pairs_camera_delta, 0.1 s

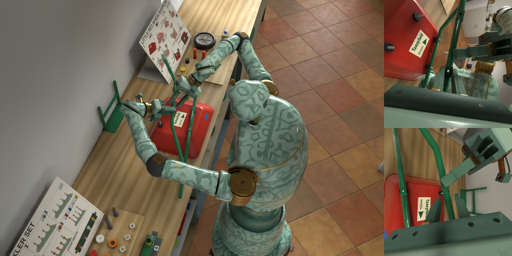R -77 -114 1730, -63 68 38, -75 -42 -51, 32. L -91 -76 1707, 77 0 63, 56 -47 -68, 16. Base. Camera 2391, 0 -59 -80

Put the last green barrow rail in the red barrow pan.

R: position x=+14 y=-15 z=-8 | L: position x=+0 y=+0 z=-1 rotation rx=+0.0 ry=+0.1 rz=+0.0 grip=-16 | base forward=+0 left=+0 turn_left=+0.0
